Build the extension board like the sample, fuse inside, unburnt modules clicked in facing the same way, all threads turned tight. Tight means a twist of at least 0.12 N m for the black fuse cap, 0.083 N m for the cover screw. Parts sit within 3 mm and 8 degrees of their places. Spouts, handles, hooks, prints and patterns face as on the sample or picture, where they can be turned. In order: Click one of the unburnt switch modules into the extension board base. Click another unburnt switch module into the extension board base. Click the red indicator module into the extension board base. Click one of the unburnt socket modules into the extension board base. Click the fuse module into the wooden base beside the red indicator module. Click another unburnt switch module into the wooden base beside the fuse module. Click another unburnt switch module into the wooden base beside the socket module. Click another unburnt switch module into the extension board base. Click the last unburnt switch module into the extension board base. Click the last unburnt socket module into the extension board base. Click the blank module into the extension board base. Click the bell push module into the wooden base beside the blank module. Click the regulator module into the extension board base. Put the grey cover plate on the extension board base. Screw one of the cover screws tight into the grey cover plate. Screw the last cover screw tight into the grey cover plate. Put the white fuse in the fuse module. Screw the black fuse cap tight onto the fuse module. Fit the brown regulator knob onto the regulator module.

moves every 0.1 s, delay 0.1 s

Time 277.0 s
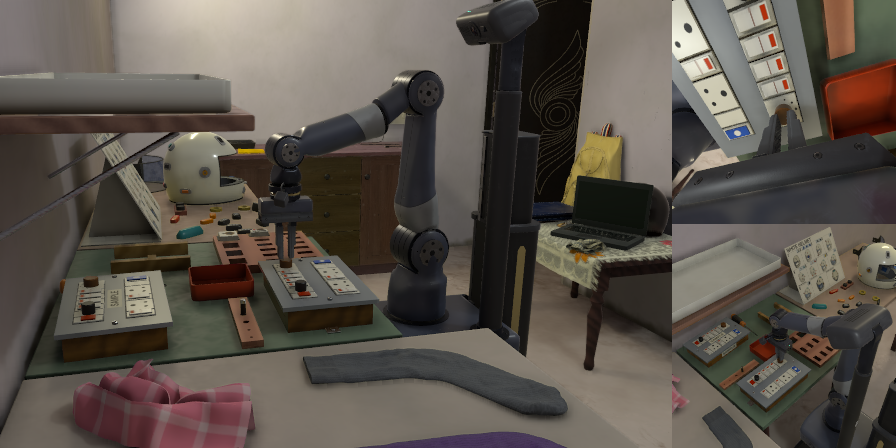C515 R473602572500600499404500473004e545513604

R500510500
R500513500
R500516500
R500519500
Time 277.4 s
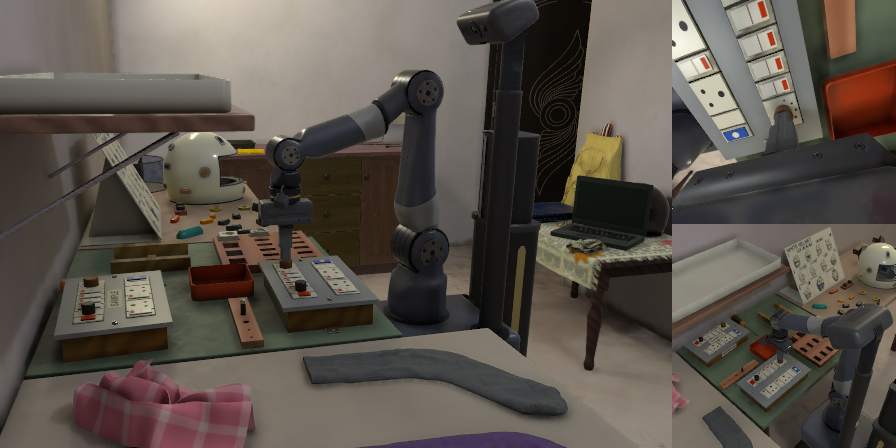C515 R473603572499600499404499473000e544513604

R500520500
hold
R500516500
R500512500
R500507500
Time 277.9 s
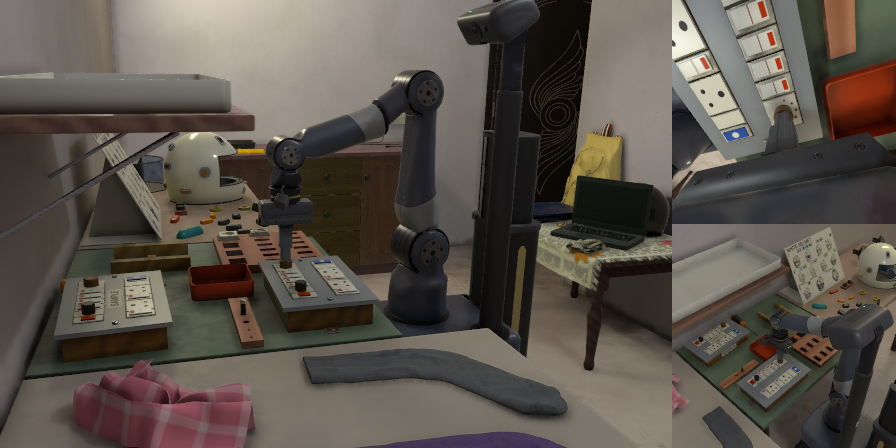C515 R473603572500600499404499473000e544513604

R500504500
R500503500
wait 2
R500497500500500500540
R500490500500500500540
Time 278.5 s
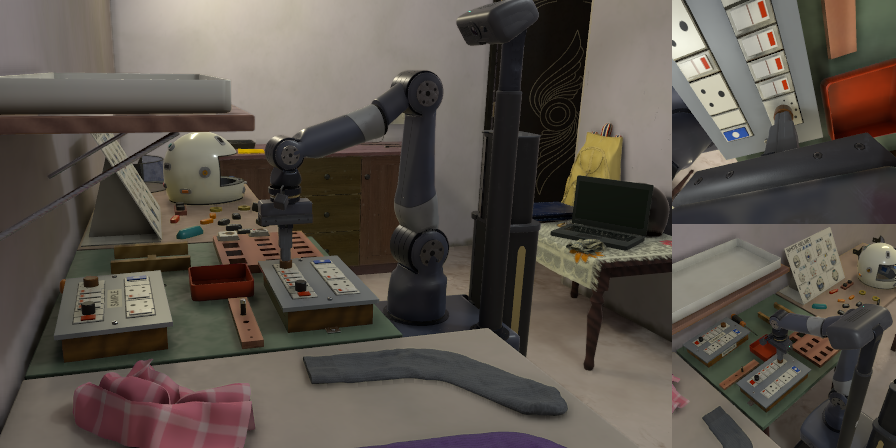C515 R473602572500600500404500473000e545513604

R501481499500500500540
R504476497500500500540
R512477489500500500540
R521480480500500500534
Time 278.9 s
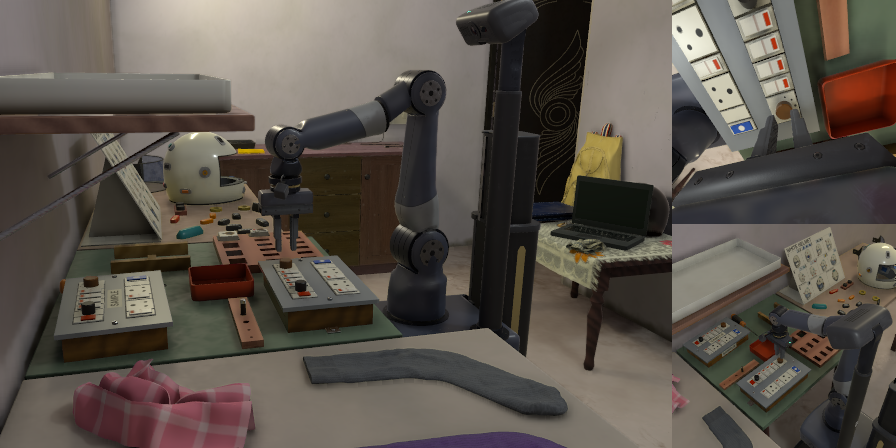C515 R474594571500600500404500473031e548513606

R529485472
R535487467
R537489464
R535490465499500500500
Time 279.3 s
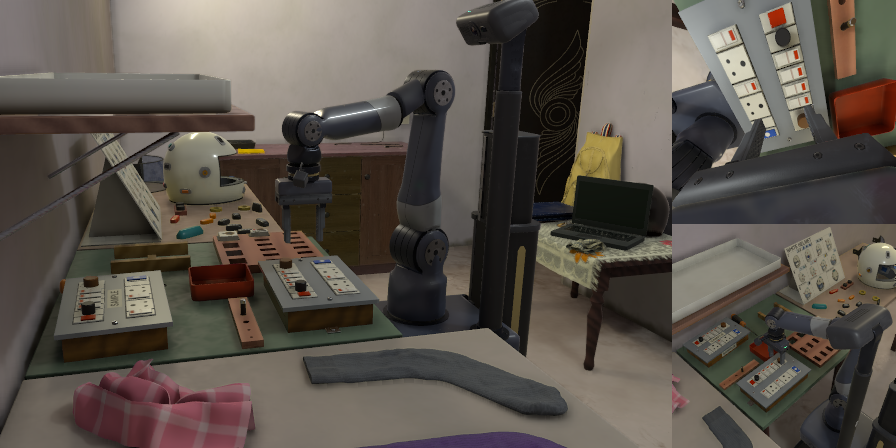C515 R488588558500600500404500472060e553513609

R531491471
R525493477
R516496485
R508498492
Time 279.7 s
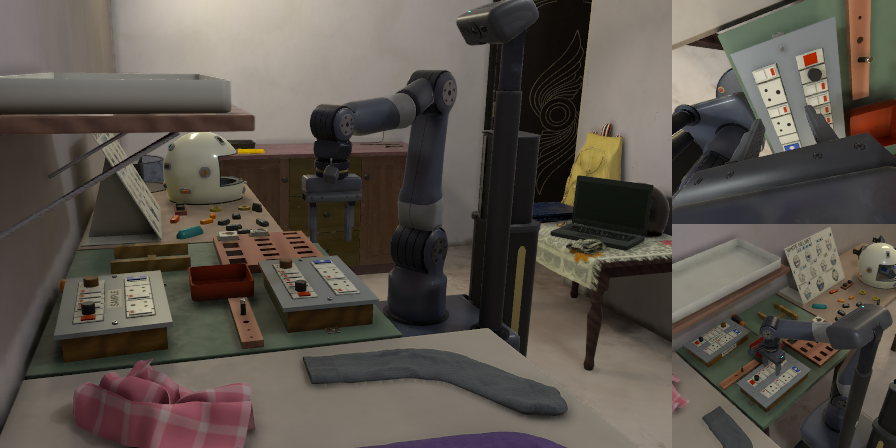C515 R500584546500600500404500472060e554513610

R503499497
R501499499
hold
hold
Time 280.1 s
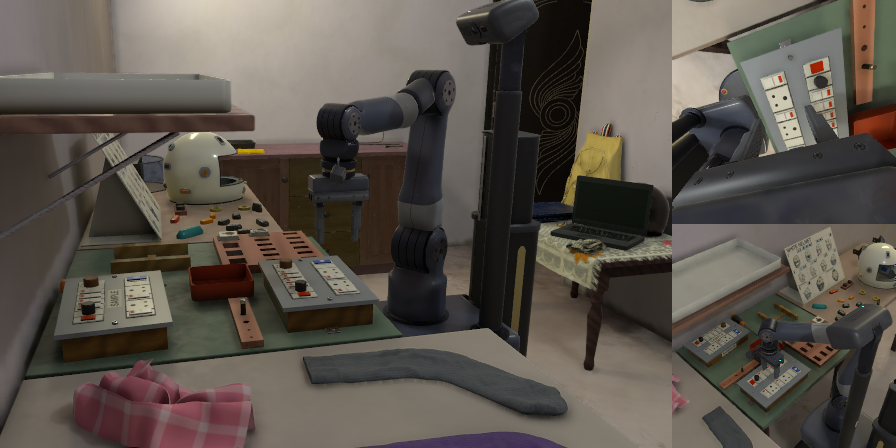C515 R501584544500600499404500472060e553513610

hold
hold
hold
hold
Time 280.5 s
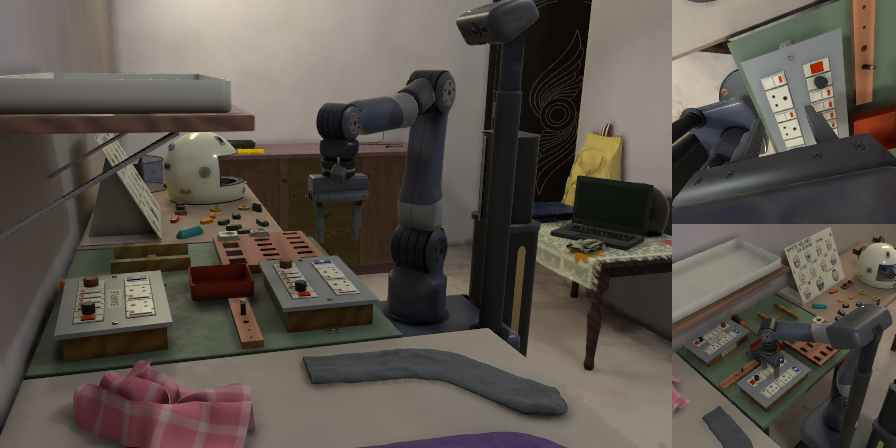C515 R501584544500600499404500472060e553513610

hold
hold
hold
hold
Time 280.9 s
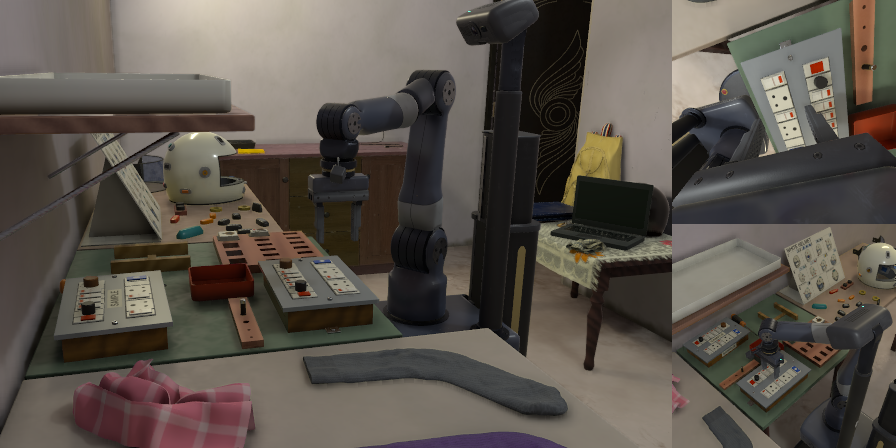C515 R501584544500600499404500472060e553513610

done
